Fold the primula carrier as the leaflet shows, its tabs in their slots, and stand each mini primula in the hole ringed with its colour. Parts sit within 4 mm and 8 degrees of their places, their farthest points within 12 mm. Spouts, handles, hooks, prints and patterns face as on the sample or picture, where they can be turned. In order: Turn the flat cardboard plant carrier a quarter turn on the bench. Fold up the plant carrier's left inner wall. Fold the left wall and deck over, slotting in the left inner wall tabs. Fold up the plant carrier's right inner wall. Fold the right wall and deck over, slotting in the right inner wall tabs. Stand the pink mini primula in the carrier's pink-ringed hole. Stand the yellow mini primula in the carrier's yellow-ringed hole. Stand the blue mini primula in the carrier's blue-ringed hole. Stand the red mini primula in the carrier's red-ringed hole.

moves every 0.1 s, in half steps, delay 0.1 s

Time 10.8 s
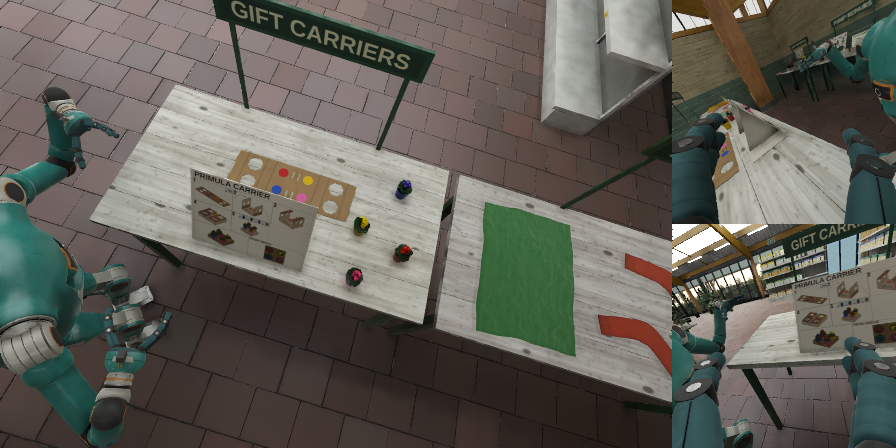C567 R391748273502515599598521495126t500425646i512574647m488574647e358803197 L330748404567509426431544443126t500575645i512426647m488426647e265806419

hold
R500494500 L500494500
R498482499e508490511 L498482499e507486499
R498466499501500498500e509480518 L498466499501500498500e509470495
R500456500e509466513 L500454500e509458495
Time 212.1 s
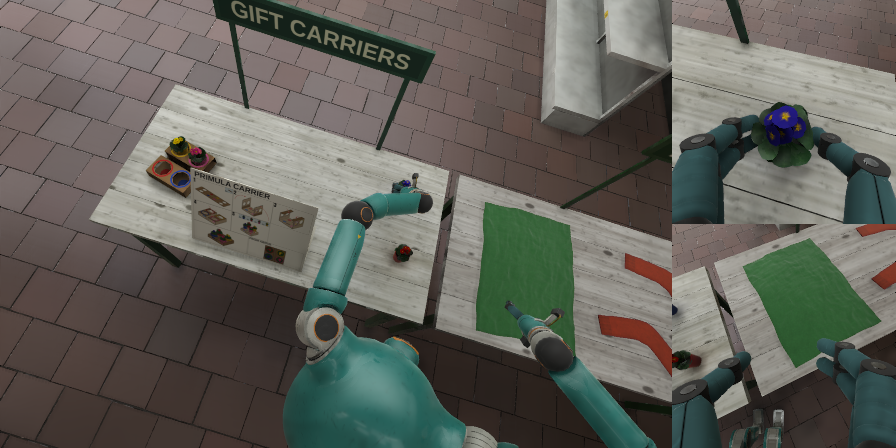C567 R662727278536581546579500439072t500455645i512544647m488544646e674672183 L605790408504577563600500494054t500537646i512465647m488466647e539716343

Li500507499m500505499
Lt500491499i500508499m500507499
Li500509499
Lm500507499
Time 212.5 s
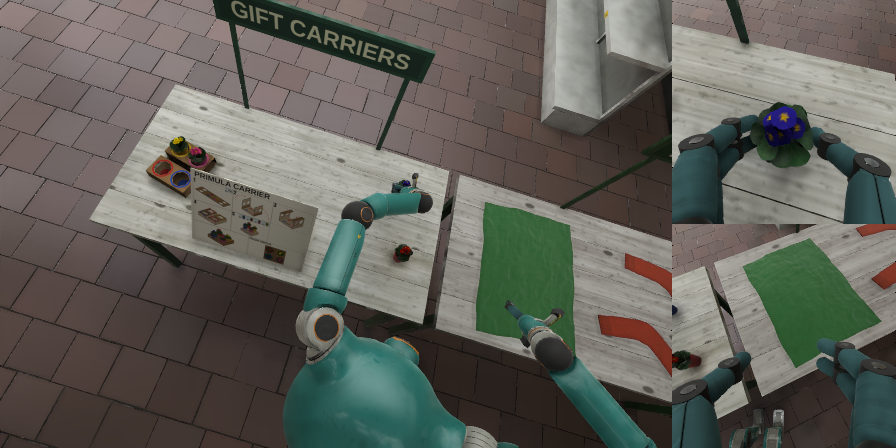C567 R662727278536581546579500439072t500455645i512544647m488544646e674672183 L605790408504577563600500494052t500535645i512466647m488466646e539716343

hold
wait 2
R488510506500496500500 L500484500
R475520510500492500500 L500466500
R457532517500486500500 L500442500
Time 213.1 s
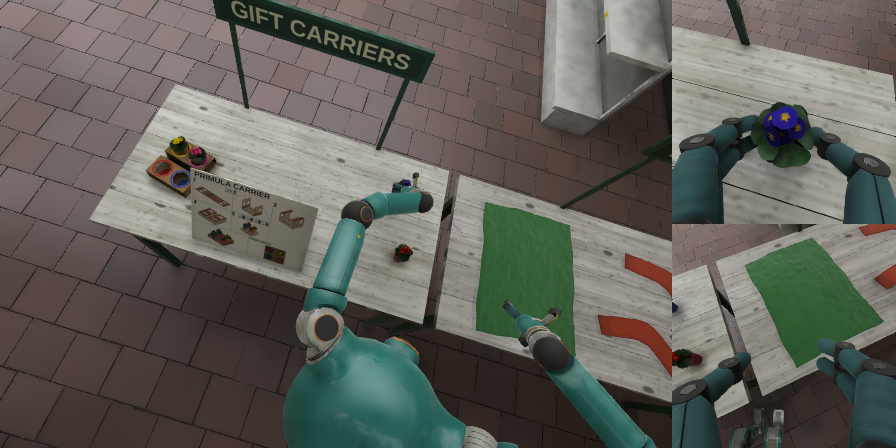C567 R660729279534581547581500441072t500455645i512544647m488544646e674672185 L605786408504577563600500494052t500535645i512466647m488467646e538714343

R442544525497480501500 L499428497
R431552529497478501500 L486420487498504499500
R427556532499476502500e494494568 L471422473498508499500
R426556531500476500500e489494575 L457424460500510500500
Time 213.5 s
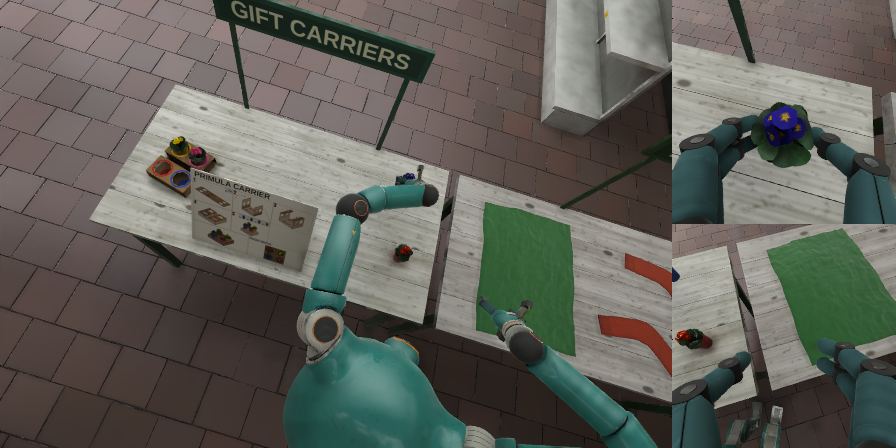C567 R645740286526582551590500455072t500455645i512544647m488544646e674671198 L602770405506578563600500491052t500535645i512466647m488467646e530703344

R426556531498476499500e488500581 L448430451500514500500e418440496
R426556531497476501500e487508584 L444434449499514502500
R427556532499476502500e485514584 L446432450497514501500
R427560532499474502500e481524586 L445436448497516501500
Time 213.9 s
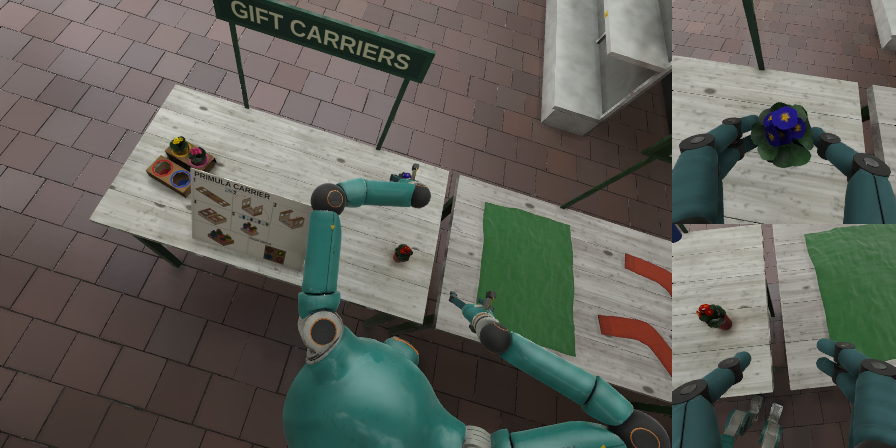C567 R628753293516583554596499473072t500455645i512544647m488544646e670672217 L590754394512578562598500480052t500535645i512466647m488467646e511691343

R427554534500474500500e478526585 L444430449500516500500
R427556532499476502500e476532584 L444434449500514500500
R427556532499476502500 L445432448498514499500
R432552532500478500500 L447432448497514501500
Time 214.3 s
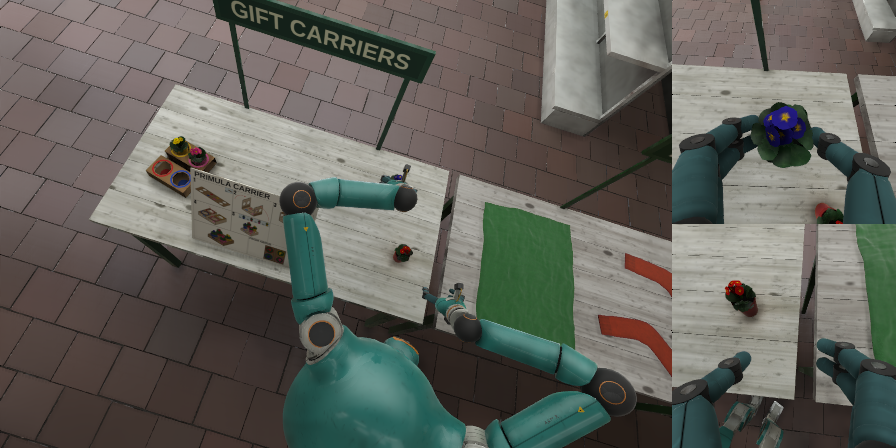C567 R611766300505583555600500491072t500455645i512544647m488544646e665679236 L577738382520577560595500469052t500535645i512466647m488467646e491685337

R436550527498478499500 L444434449499514502500
R453536520499484502500 L446432450500516500500
R470524512499490502500e483514527 L444432449498516499500
R486510507500494500500 L448434451497514501500
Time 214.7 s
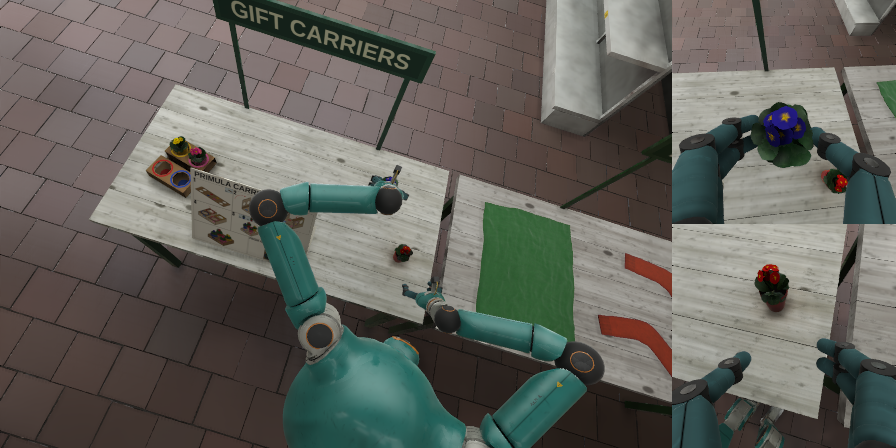C567 R600774305498584554600500504072t500455645i512544647m488544646e660685247 L565724371527577557591500457052t500535645i512466647m488467646e474685329

L452442455499512502500
R500498500 L464454468500510500500
L477472478498506499500
L491486491
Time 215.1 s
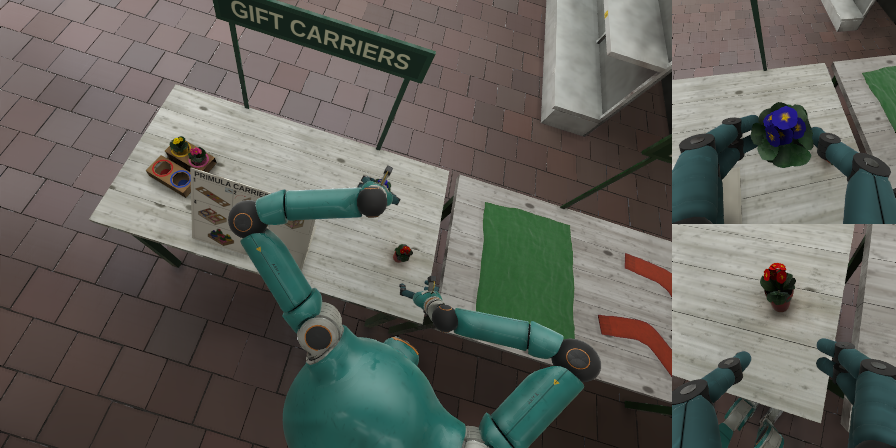C567 R599774305497584554600500505072t500455645i512544647m488544646e659685247 L557714364531577555587500451052t500535645i512466647m488467646e467687325

L498496499499500502500
hold
hold
R499506515t500499500i500501500m500501500
